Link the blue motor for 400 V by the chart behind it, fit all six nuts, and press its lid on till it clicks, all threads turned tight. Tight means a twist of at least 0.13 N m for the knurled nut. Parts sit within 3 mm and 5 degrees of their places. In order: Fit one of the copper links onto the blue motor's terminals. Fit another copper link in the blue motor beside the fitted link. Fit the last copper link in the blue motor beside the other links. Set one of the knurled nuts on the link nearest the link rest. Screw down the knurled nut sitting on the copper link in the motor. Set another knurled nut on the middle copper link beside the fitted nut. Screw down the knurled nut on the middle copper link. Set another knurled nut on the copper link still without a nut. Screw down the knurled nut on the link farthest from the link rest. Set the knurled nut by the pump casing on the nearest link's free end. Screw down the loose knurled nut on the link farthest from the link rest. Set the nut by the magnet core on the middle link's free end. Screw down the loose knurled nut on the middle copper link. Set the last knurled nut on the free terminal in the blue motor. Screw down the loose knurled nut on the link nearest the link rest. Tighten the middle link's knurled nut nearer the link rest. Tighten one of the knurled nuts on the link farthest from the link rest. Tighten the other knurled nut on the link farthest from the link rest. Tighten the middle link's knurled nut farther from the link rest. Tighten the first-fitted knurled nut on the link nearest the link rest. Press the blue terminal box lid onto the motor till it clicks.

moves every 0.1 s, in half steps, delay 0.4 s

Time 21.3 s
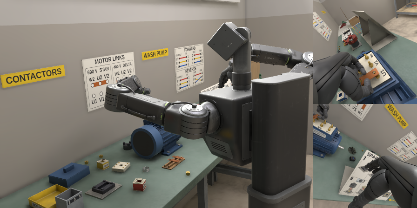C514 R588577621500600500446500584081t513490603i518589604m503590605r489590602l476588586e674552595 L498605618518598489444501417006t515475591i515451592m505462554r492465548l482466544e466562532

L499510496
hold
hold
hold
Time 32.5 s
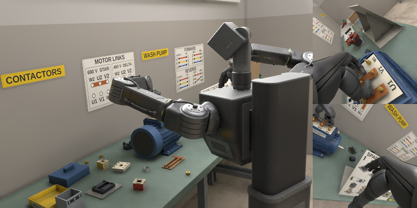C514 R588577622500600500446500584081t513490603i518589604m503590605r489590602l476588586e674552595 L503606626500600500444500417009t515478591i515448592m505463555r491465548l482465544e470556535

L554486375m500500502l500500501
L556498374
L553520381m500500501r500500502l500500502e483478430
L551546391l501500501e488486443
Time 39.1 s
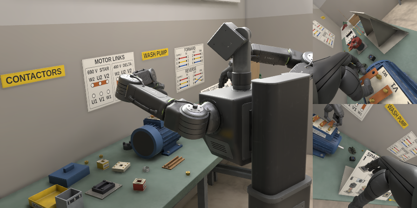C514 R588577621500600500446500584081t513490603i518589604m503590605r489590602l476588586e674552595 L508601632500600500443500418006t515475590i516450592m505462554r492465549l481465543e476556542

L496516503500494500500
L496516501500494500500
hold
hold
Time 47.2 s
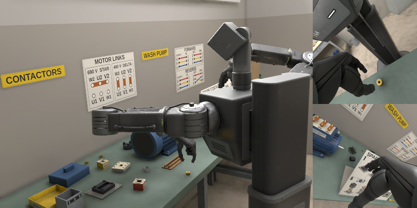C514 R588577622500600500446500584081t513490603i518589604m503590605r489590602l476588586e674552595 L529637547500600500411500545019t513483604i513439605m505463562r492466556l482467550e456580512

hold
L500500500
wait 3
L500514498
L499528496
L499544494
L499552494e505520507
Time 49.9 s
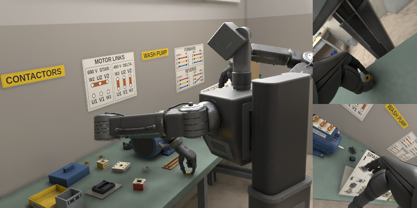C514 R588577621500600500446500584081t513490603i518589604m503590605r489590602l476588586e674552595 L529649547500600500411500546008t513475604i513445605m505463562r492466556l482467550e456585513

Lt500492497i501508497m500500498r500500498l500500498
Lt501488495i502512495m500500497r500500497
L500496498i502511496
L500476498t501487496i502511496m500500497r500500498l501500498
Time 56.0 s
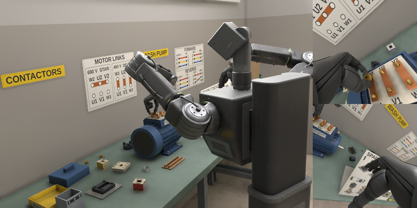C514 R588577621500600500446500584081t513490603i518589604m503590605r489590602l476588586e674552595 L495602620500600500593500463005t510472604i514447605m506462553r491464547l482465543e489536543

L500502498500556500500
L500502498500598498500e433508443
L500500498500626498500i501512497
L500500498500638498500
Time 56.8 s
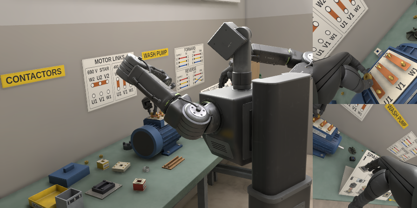C514 R588577621500600500446500584081t513490603i518589604m503590605r489590602l476588586e674552595 L494602620501600498555498417005t516472604i513447605m506462553r491464547l482465543e477539533

L498500500504642499500
L498500500504642497500
L500500500503642495500e527574571
L502500498503626495500
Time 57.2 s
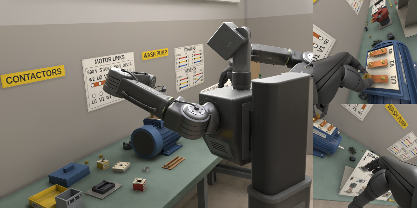C514 R588577621500600500446500584081t513490603i518589604m503590605r489590602l476588586e674552595 L494602620499600498480498402004t516471604i513447605m506462553r491464547l482465543e466551527

L502498498503586495500
Lt498489497
R499498496
hold
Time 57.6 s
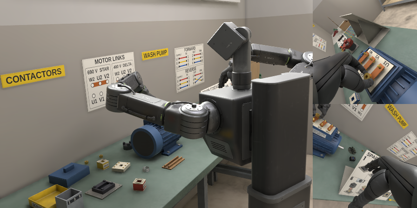C514 R588577621500600500446500584081t513490603i518589604m503590605r489590602l476588586e674552595 L494603620499600499418498443005t516472604i513447605m506462553r491464547l482465543e468564536

hold
L502498498t498490497i501510497
L502494498t499496499i500504499
L502494498500502500500t500501500i500499500
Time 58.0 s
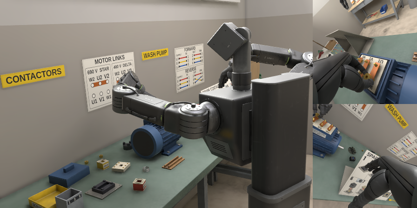C514 R588577621500600500446500584081t513490603i518589604m503590605r489590602l476588586e674552595 L494602620500600500408500460005t515472604i513448605m506462553r491464547l482465543e471566540

L502496498500496500500i500499500e502490498
L502498498500458500500t500501500i500498500
L500498498500414500500t500502500i500498500
L499498496502382500500e463444427
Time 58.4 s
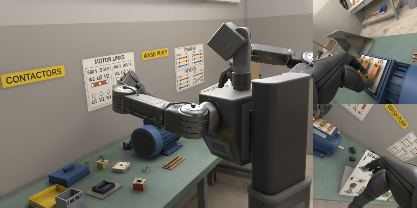C514 R588577621500600500446500584081t513490603i518589604m503590605r489590602l476588586e674552595 L494602620500600500408500460007t515474605i513446605m506462553r491464547l482465543e471566540

L501496494502368500500i500500499
L501496494504362497500i500501500
L503498495504362497500t499502500i500499501m500501504r500501503l500502502
L504498497504362497500t498502500m500500505l500501502e563384503
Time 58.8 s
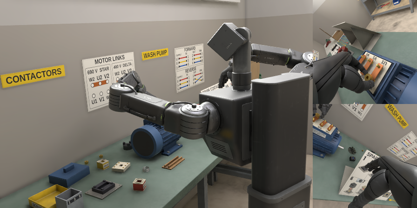C514 R588577622500600500446500584081t513490603i518589604m503590605r489590602l476588586e674552595 L494602621499600499429498430010t515476605i513445605m506462553r491464547l482465543e467561533

L502498498502360500500r500502506l500502505e571410528
L500496498502358500500i500499500m500500502r500501503
L498496498502358502500m500500502l501500502
L498496500503358504500r500500502l501500501
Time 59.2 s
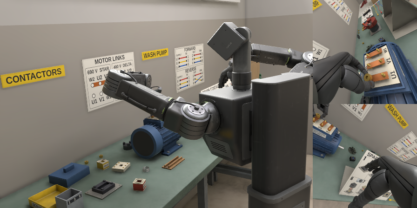C514 R588577621500600500446500584081t513490603i518589604m503590605r489590602l476588586e674552595 L495602620500600499498499400012t514477605i513444606m506463556r491465549l482466544e470544527

L498496498501358504500m500500502l501500501e603482584
L500496498500358502500e610496587
L503498495498366502500m499500502r500500502l500500502e624498583
L505498495500402502500e600502562
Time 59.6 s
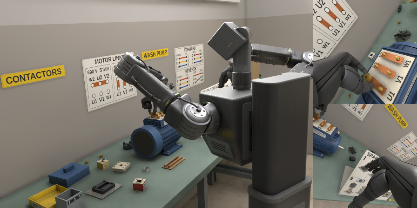C514 R588577621500600500446500584081t513490603i518589604m503590605r489590602l476588586e674552595 L494602620501600500576499435013t513478605i513443606m506463559r492466553l482467548e483535536

L506496497m500500502
L504496497500478500500
hold
hold
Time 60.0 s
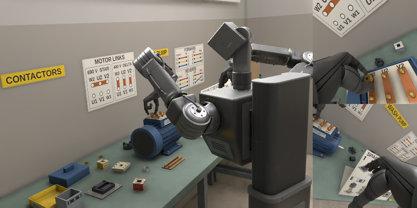C514 R588577622500600500446500584081t513490603i518589604m503590605r489590602l476588586e674552595 L494602620500600500600500498013t513478605i513443606m505463561r492466555l482467550e500533548

hold
L501500496t499494500i500506500
hold
L499498494500502500500i500506500
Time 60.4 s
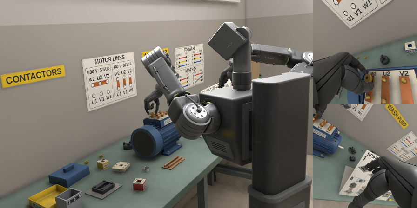C514 R588577621500600500446500584081t513490603i518589604m503590605r489590602l476588586e674552595 L494602620500600500600500503013t513478605i513443606m506463562r492466555l482467550e504533549

L499498496500510500500t500494500i500502500
L499498496500546500500t501496498i501506498
L499500496500588500500t501491497i502511497m500500499r500500498l500500498e438484451
L499500496500620500500t501487495i503515495m500500497l501500498e393502431
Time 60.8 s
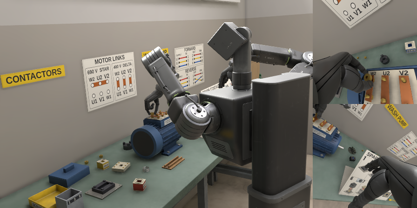C514 R588577622500600500446500584081t513490603i518589604m503590605r489590602l476588586e674552595 L495602620500600500600500503007t512474605i513446606m506463562r492466555l482467550e504533549

L499498496502634500500i502514495r500500497
L500498498502638500500m500500497l501499498
L500498498502640500500m500500497r500500498l501500498
L502498498502640500500r500500498l500500498
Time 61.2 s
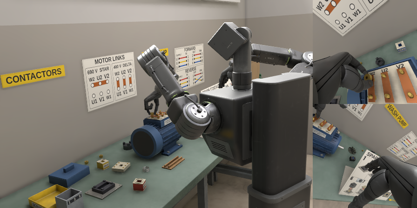C514 R588577621500600500446500584081t513490603i518589604m503590605r489590602l476588586e674552595 L495602620500600499594500465005t513473604i513448606m506463561r492466554l482467549e495531543

L499498496502640500500
L500498498502638500500m500500498r500500498l500500498
L498496498504638499500
L498496498504640499500e464606515
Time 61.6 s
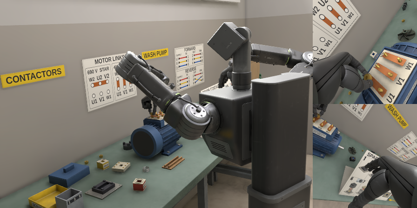C514 R588577621500600500446500584081t513490603i518589604m503590605r489590602l476588586e674552595 L495602620500600498532498405005t513472604i513447606m506463557r492466551l482467546e477537531

L498498498504642497500m500500498r500499498l500499498
L500498498502642498500e520576568
L502498498504636497500
L504496497504598497500
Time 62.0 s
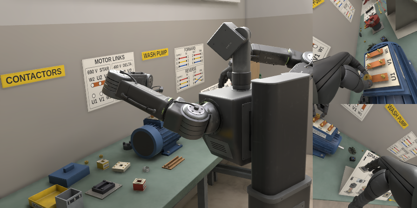C514 R588577621500600500446500584081t513490603i518589604m503590605r489590602l476588586e674552595 L494602620499600498466498406005t513472604i513448605m506463555r492466550l482467545e466553528

L504498497502556498500t499488496m500499499r500499499l500499499
hold
hold
L501496496
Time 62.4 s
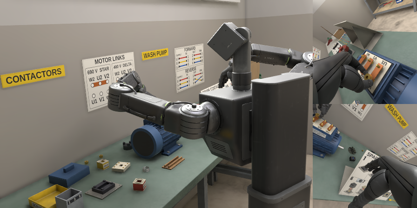C514 R588577622500600500446500584081t513490603i518589604m503590605r489590602l476588586e674552595 L494602620500600500412500453005t514473604i513448605m506463554r492465548l482466543e470564538

hold
Lt500493498i501507498
Lt501500500i500501500
L500498498500476500500t500501500i500499500e489490483
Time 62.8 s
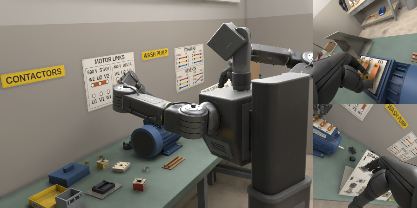C514 R588577621500600500446500584081t513490603i518589604m503590605r489590602l476588586e674552595 L494602620500600500407500462006t513473604i513448605m506462553r492464547l482465542e471565540

L500498498500434500500t500501500i500498500
L499500496500394500500t500501500i500498500e461452427
L499500494502370500500t500502500i500497500
L501498494502362500500t500503500i500497500
L503498495504360497500m500501502r500500501l500500501e529382465
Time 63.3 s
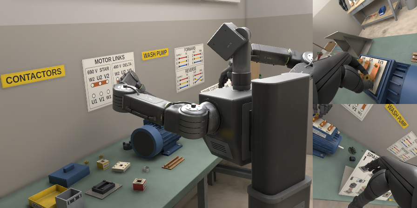C514 R588577622500600500446500584081t513490603i518589604m503590605r489590602l476588586e674552595 L495602620500600499413500451009t513475605i513447605m506462553r492464547l482465542e470563538

L503498495504360497500m500501505r500501503l500501503e555380492
L501496496504358497500m500502506l500502505e569398516
L499496496502356500500m499501506r500501506l500501503e569436540
L498496498502356502500m499500504
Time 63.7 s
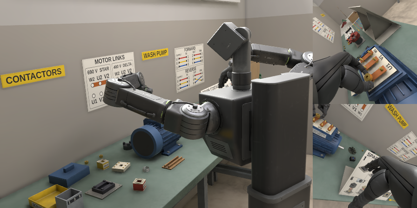C514 R588577621500600500446500584081t513490603i518589604m503590605r489590602l476588586e674552595 L494602620499600499470498405013t513478605i513444606m506462553r492464547l482465543e467550527

L498496500503356504500l501500501
L500496500503356504500m500500502r500500502e597482583
L502496498500354502500l500500501e606494587
L501500496498354502500r500500501l500500501e627498590
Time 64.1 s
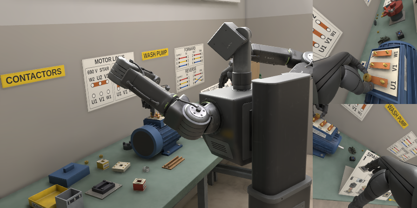C514 R588577621500600500446500584081t513490603i518589604m503590605r489590602l476588586e674552595 L495602619501600499547498412013t513478605i513443606m505464560r492466553l481467547e478536531

L503498495498380502500l500500501e625498576
L506496497498424502500l501501502
hold
L501496496500488500500l500500501
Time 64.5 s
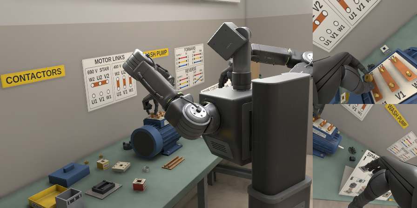C514 R588577622500600500446500584081t513490603i518589604m503590605r489590602l476588586e674552595 L494602620501600500596499474013t513478605i513443606m505464562r492466555l482467548e494534544

L499498496l500500501
hold
L502500498t500497500i500504500
Lt500494500i500506500
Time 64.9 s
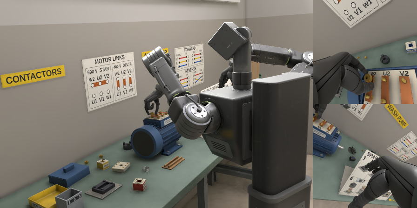C514 R588577622500600500446500584081t513490603i518589604m503590605r489590602l476588586e674552595 L495602620500600500600500507013t513478605i513443606m505464562r492466555l482468550e505533550

Li500506500
L499500496500502500500t500495500i500502500
L499500496500510500500t499499499i500504499
L500498498500546500500t500494498i501508498l500500499
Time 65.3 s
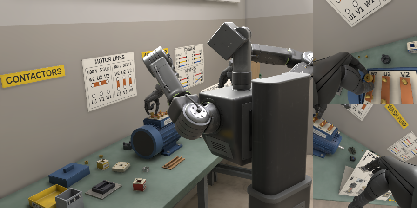C514 R588577622500600500446500584081t513490603i518589604m503590605r489590602l476588586e674552595 L495602620500600500600500507009t513476605i513445606m505464562r492466555l482468550e505533550

L498500498500588500500t501490497i502513496m500500498r500500498l500500498e434484449
L499500496500622500500t501487496i502515495m500500497l501500498e382506431
L501498496502638498500t501487496r500500498l501500498e357534420
L500498498502642498500m500500497r500500498l501500498
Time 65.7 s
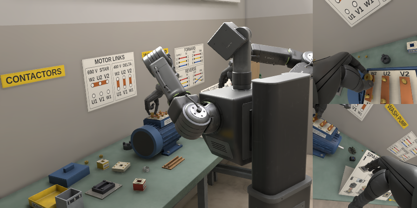C514 R588577622500600500446500584081t513490603i518589604m503590605r489590602l476588586e674552595 L495602620500600500600500500006t513474604i513447606m505464562r492466555l482467550e504533549

L500496498504642499500r500500498l500500498
L502496498504642499500m500500497r500500498l500500498
L502498498502642500500e415570444
L500498498502642500500t500488496m500500497r500500498l500500498
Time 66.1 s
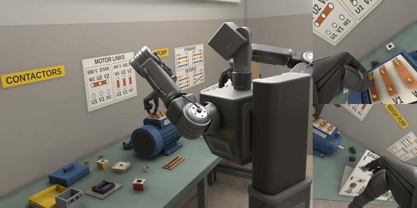C514 R588577621500600500446500584081t513490603i518589604m503590605r489590602l476588586e674552595 L494602620501600499575499434005t514473604i513448606m505464559r492466553l483467548e484535537

L498498498504642499500
L498498498504642497500
L498498498504644497500m500499498r499499498l500499499
L500498498504644497500e520576570
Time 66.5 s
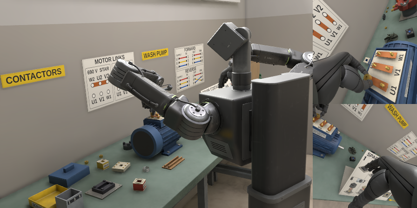C514 R588577621500600500446500584081t513490603i518589604m503590605r489590602l476588586e674552595 L495602620500600498514498401004t513472604i513448606m505464556r492466551l483467546e469545528

L502498498504638497500
L502496498504600497500
L502498498502558498500
Lr500499499l500499499
